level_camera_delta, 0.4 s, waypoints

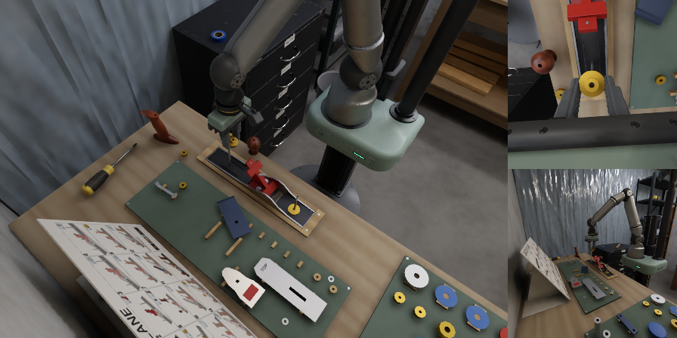R -44 685 575, 0 100 0, -63 0 -78, 29. Base. Camera 1639, 2 82 57, 100 -3 0

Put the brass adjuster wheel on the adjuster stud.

R492511505500500500498 B500500500
